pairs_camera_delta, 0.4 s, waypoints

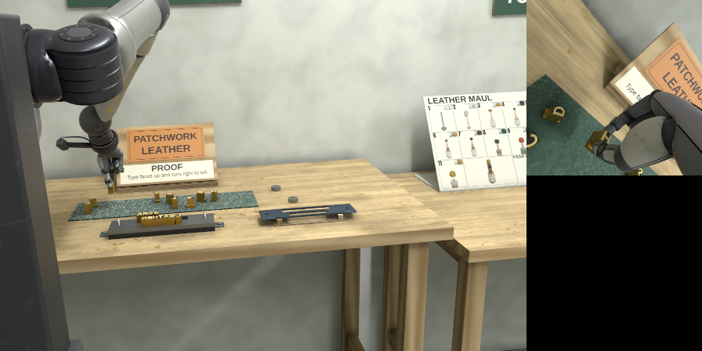R -381 18 1311, 4 96 28, -1 -28 96, 5, tips 13 26 104, 13 50 105, 5 37 53, -9 36 47. Base. Camera 435, -3 -96 -28

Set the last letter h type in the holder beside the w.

position x=+113 y=+22 z=-104 rotation rx=-0.4 ry=-5.2 rz=-1.9 grip=-5 thumb thumb_x=+1 thumb_y=+11 thumb_z=-3 index index_x=+2 index_y=-11 index_z=-4 middle middle_x=+0 middle_y=+0 middle_z=+0 ring ring_x=+0 ring_y=+0 ring_z=+0
